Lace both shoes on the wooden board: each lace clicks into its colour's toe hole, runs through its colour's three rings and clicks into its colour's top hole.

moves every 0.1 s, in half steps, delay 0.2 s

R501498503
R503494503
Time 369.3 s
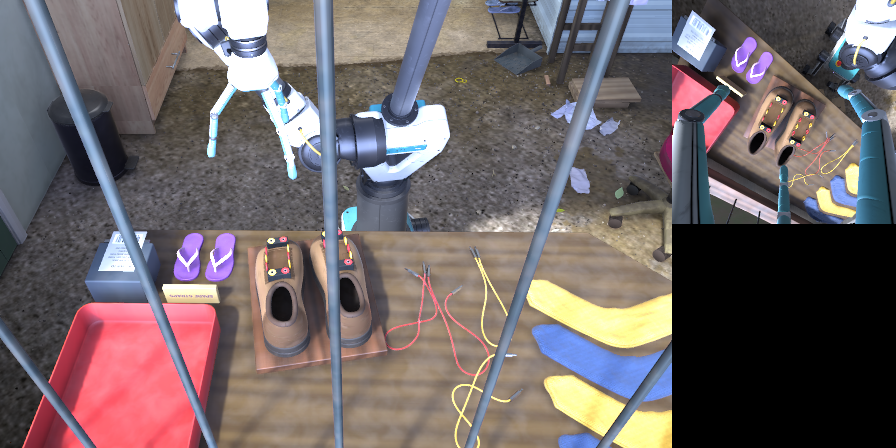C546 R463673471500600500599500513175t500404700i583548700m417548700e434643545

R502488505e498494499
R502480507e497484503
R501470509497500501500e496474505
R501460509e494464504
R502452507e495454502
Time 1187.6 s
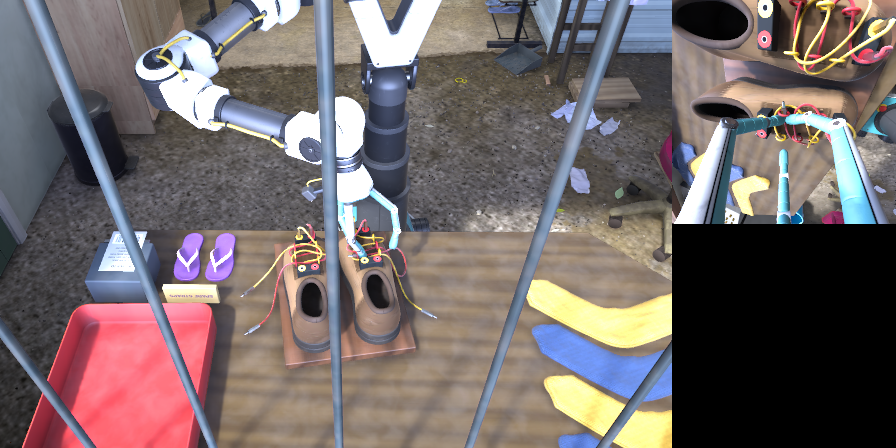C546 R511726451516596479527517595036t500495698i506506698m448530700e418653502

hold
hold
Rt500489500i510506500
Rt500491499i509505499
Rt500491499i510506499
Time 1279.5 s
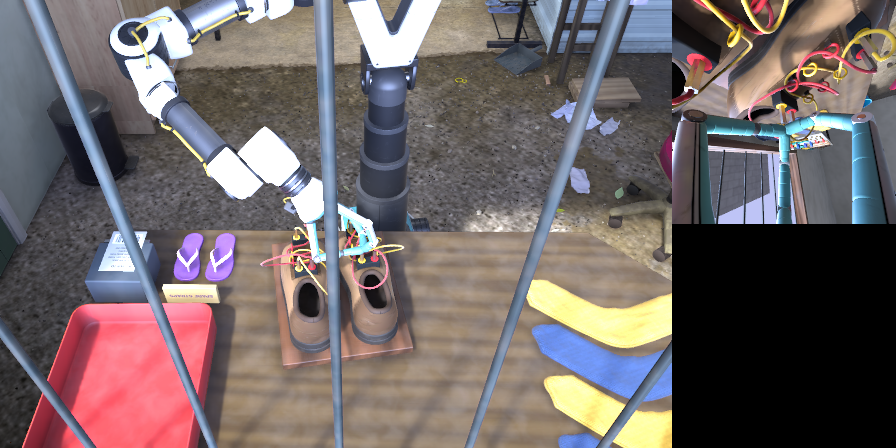C546 R514719441565571473571455554000t500497665i505504668m496503667e403647519

Rt500488503i509506500m489506501
R501498503t500494502m494504502
Ri502501501m498501501
hold
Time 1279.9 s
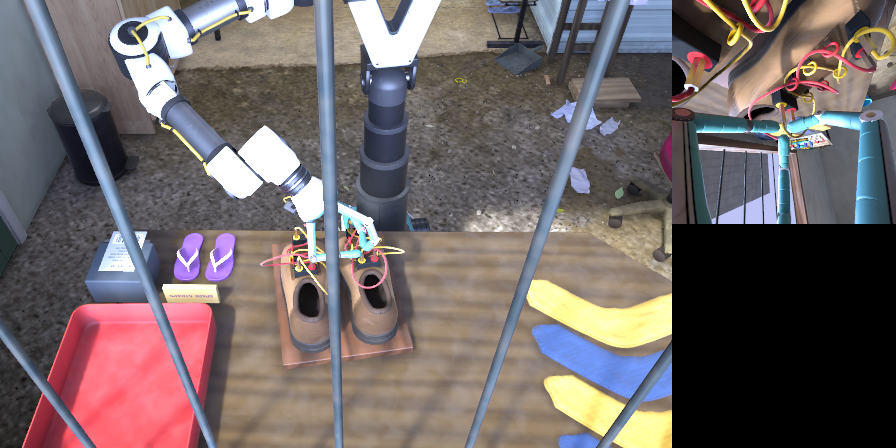C546 R514719441565571473571455554019t500484667i513508667m486508667e403647519

Rt500501500
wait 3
R499494504
R495486507
R488474508
R480462512
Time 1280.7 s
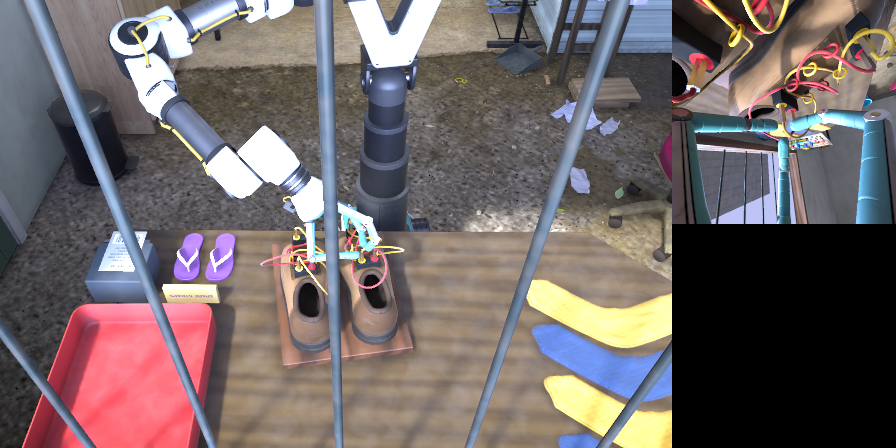C546 R514718441565571473571455554020t500484668i514508668m486508668e402646519

R475448514
R470432516
R467416517
R465404519
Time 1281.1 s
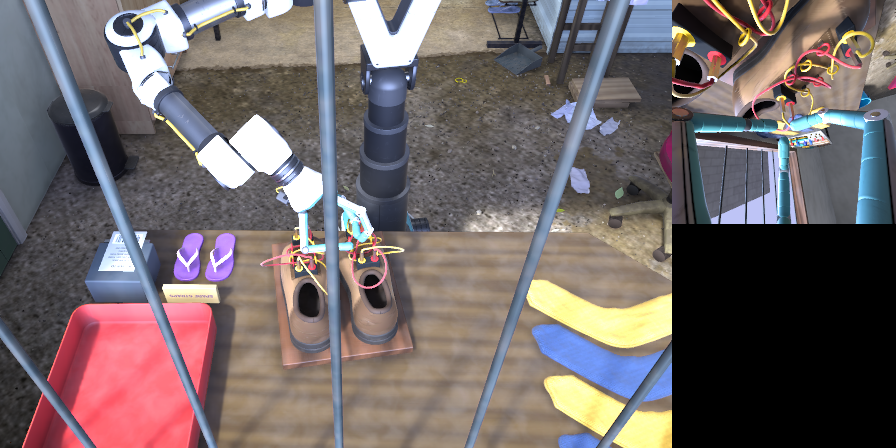C546 R509711443565571473571455554020t500484668i514508668m486508668e399643523

R469412518
R475430514e483474532
R487454510
R494474504
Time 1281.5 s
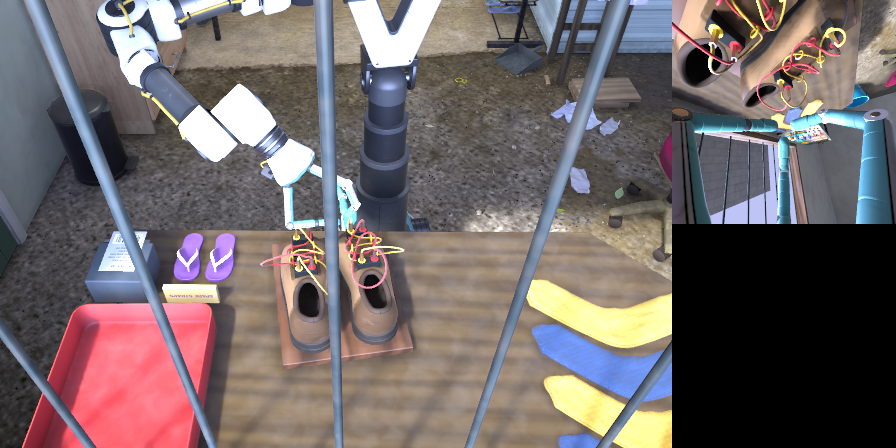C546 R504697446565571473571455554020t500484668i514508668m486508668e396639530

hold
hold
hold
hold
R503498503
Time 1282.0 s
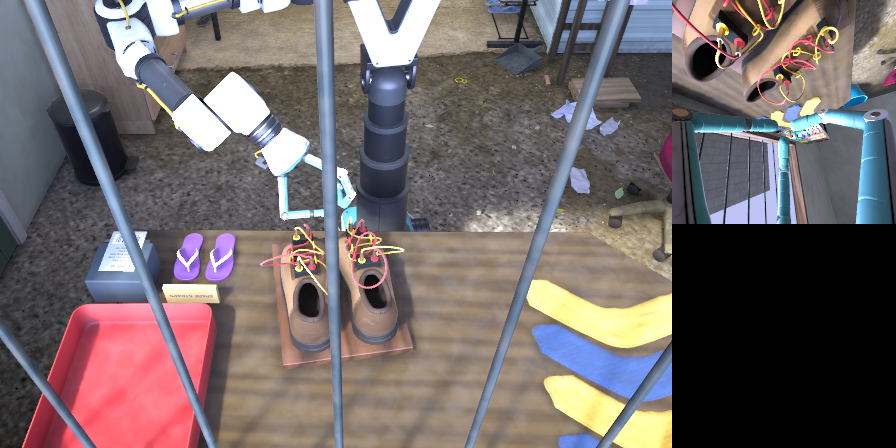C546 R503694446565571473571455554020t500484668i514508668m486508668e395637530

hold
R503500503
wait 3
Rt500505505i493496504m507496504
hold
Rt500506505i493496504m507496504
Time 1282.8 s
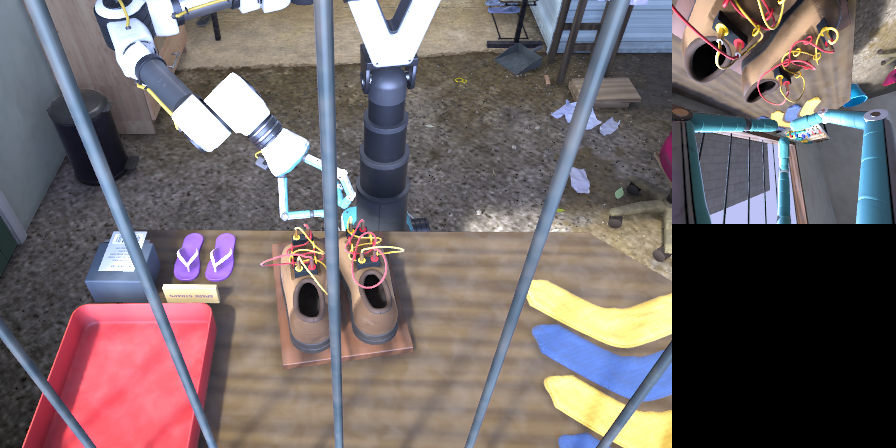C546 R503694446565571473571455554019t500485668i514508668m486508668e395637530

Rt500506504i493496503m507496503
Rt500506504i493496503m507496503
Rt500506504i493495503m508496503
Rt500506504i492496503m508496503
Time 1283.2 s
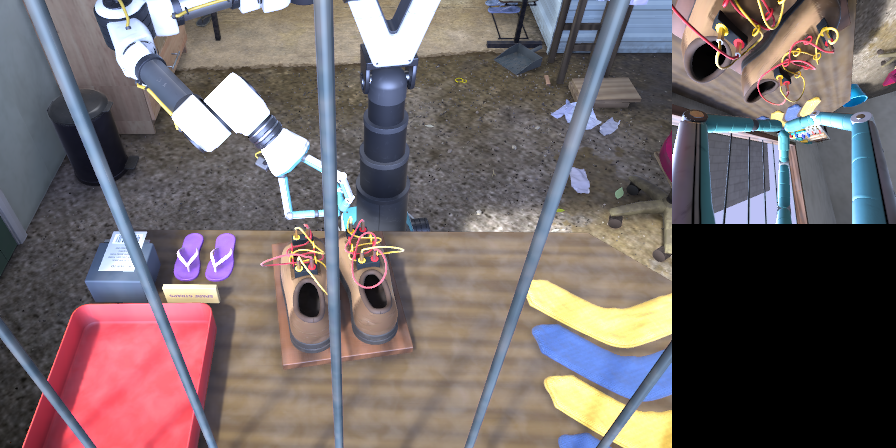C546 R503694446565571473571455554000t500493676i505503674m495503674e395637530

Rt500506504i492496503m508496503
Rt500506504i492496503m508496503
Rt500506503i492496502m508496502
Rt500506503i492496502m508496502
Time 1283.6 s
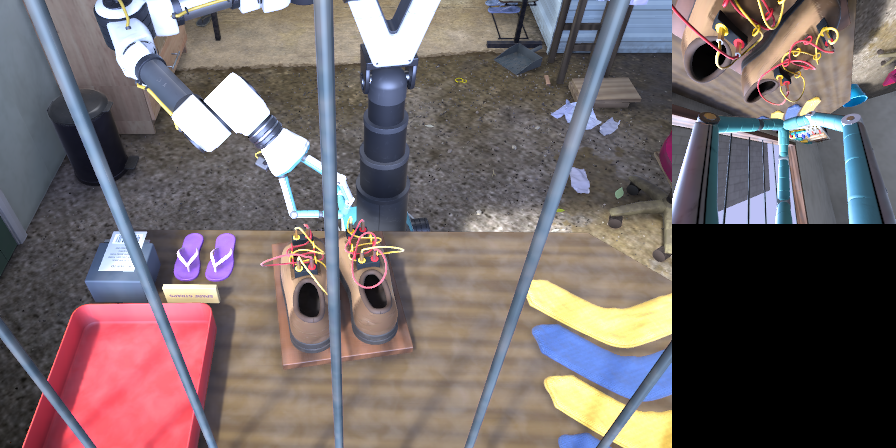C546 R503694446565571473571455554000t500494684i504502683m495502683e395637530

Rt500507503i492496502m508496502
Rt500507503i492495502m508496502
Rt500507503i493496502m507496502
Rt500505503i495497503m505497503
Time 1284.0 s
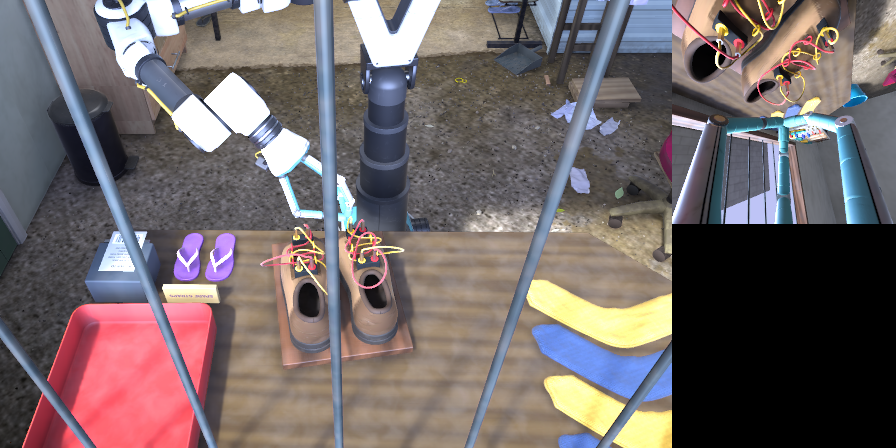C546 R503694446565571473571455554000t500494692i504503691m495503691e395637530

Rt500501504i497498503m503498503
Rt500499503i499499503m501499503
Ri501500503m500500503
hold
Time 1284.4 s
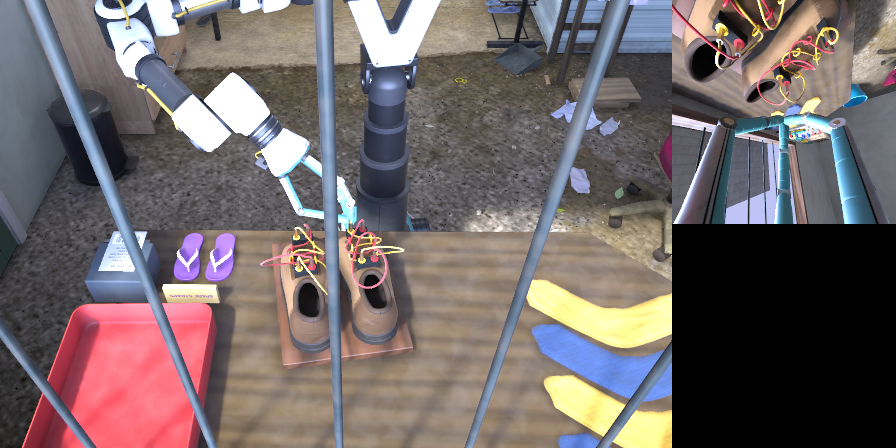C546 R503694446565571473571455554000t500494699i505503697m495503697e395637530

Ri500500501m500500501
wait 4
R516496504498498506500
R534496507499496514500
R563498509498490527500
R586500512496486537500
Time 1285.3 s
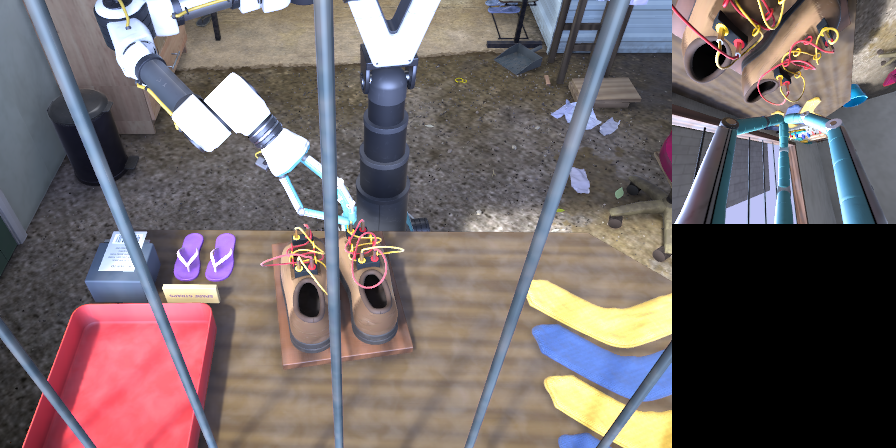C546 R503694446564572473572456554001t500493699i506503700m494503700e396637529

R601506511497484546500
R605512511496482550500e596466368
R605520511497482552500e617460363
R603528510499480553500
